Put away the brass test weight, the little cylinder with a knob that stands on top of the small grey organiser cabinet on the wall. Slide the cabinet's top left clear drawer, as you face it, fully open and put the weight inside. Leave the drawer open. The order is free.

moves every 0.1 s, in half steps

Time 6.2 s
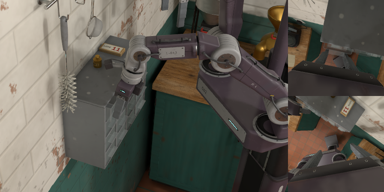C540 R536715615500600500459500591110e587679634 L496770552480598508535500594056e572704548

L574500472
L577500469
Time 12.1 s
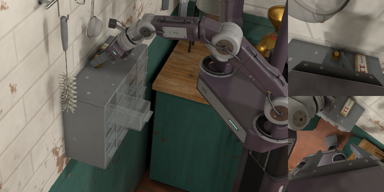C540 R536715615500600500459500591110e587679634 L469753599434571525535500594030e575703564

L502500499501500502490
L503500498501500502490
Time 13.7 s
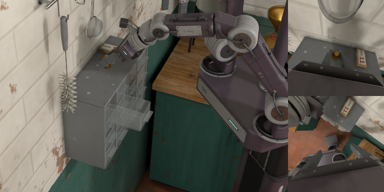C540 R536715615500600500459500591110e587679634 L479746588433570525535500594030e585693558

L537500407499500498500
L540502401
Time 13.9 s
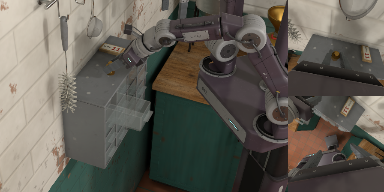C540 R536715615500600500459500591110e587679634 L483746578434570525535500594030e589690554

L542502400
L540504401
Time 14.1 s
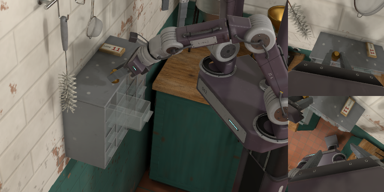C540 R536715615500600500459500591110e587679634 L487746567434570525535500594030e594687550

L537512407
L533526419
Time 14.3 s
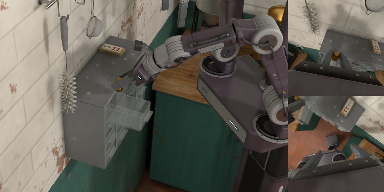C540 R536715615500600500459500591110e587679634 L491748558434570525535500594030e597685546

L522548447
L511566475
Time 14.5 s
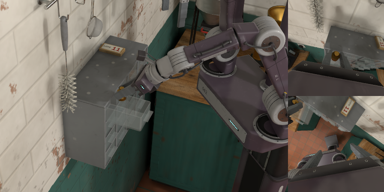C540 R536715615500600500459500591110e587679634 L493753553434571525535500594030e598685544

L503574493
L503572501
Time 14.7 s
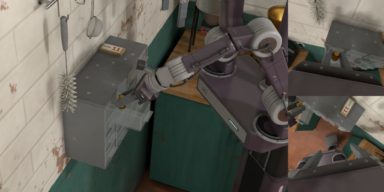C540 R536715615500600500459500591110e587679634 L493761553434571525535500594030e596686544

L503558501
L503542501
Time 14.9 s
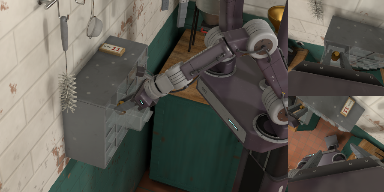C540 R536715615500600500459500591110e587679634 L493767553434571525535500594030e593687544

L503528501
L503520501
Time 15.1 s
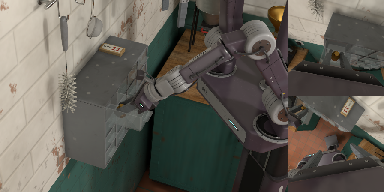C540 R536715615500600500459500591110e587679634 L493770553434571525535500594030e592688543

hold
L502504499
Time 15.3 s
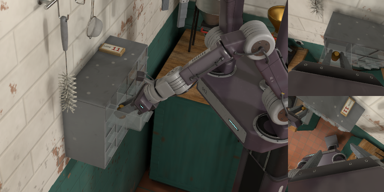C540 R536715615500600500459500591110e587679634 L493770553434571525535500594030e591689543

hold
hold
L502502499500500500511
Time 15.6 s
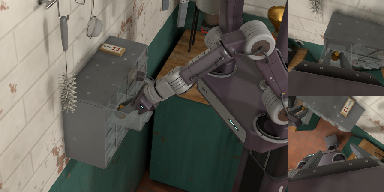C540 R536715615500600500459500591110e587679634 L493770553434571525535500594030e591689543

hold
hold
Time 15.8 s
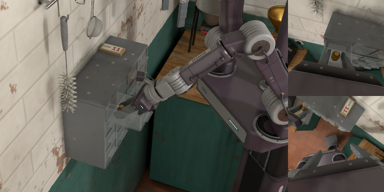C540 R536715615500600500459500591110e587679634 L493770552434571525535500594041e591689543

hold
L501500502
L503490501
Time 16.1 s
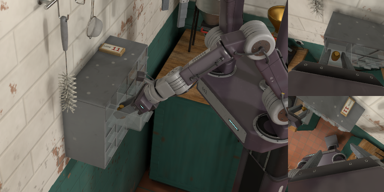C540 R536715615500600500459500591110e587679634 L493770553434571525535500594041e591688543

L506476499
L511462495
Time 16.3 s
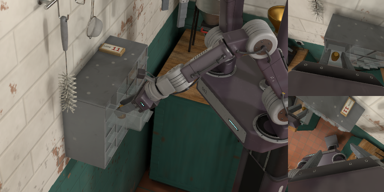C540 R536715615500600500459500591110e587679634 L494767552434571525535500594041e593688543

L517450494
L521438492
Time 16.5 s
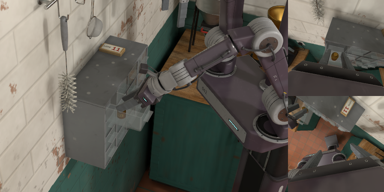C540 R536715615500600500459500591110e587679634 L496761552434571525535500594041e596686544

L524430490
L523432491
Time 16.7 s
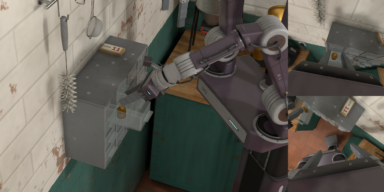C540 R536715615500600500459500591110e587679634 L498753551434571525535500594041e601684544

L521442492
L516458495
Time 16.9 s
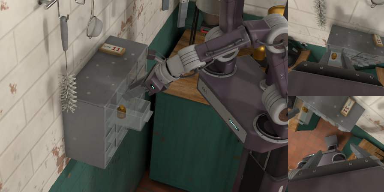C540 R536715615500600500459500591110e587679634 L500747550434571525535500594041e605683544

L510472497
L505486497
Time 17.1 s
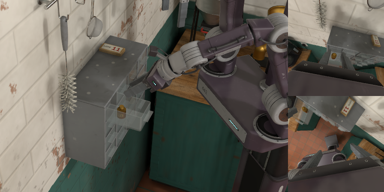C540 R536715615500600500459500591110e587679634 L501744550434571525535500594041e607682545

hold
hold
hold
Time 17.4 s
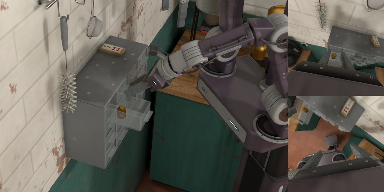C540 R536715615500600500459500591110e587679634 L501744549434571525535500594041e607682545

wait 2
L499502503
hold
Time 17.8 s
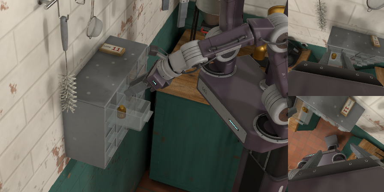C540 R536715615500600500459500591110e587679634 L501744550434571525535500594041e607682545

hold
hold
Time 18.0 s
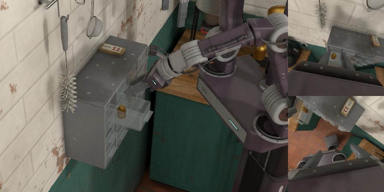C540 R536715615500600500459500591110e587679634 L501744550434571525535500594041e607682545

hold
hold
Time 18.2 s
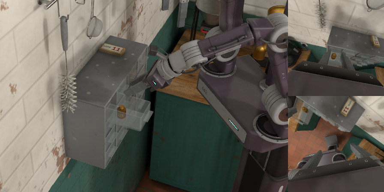C540 R536715615500600500459500591110e587679634 L501744550434571525535500594041e607682545

hold
hold
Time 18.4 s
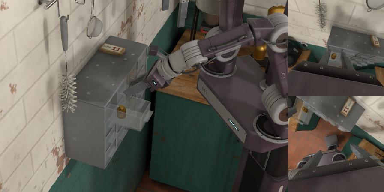C540 R536715615500600500459500591110e587679634 L501744550434571525535500594041e607682545

hold
hold
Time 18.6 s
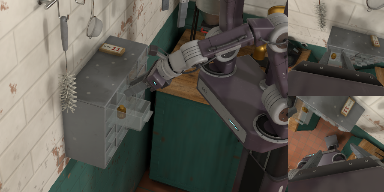C540 R536715615500600500459500591110e587679634 L501744550434571525535500594041e607682545

done
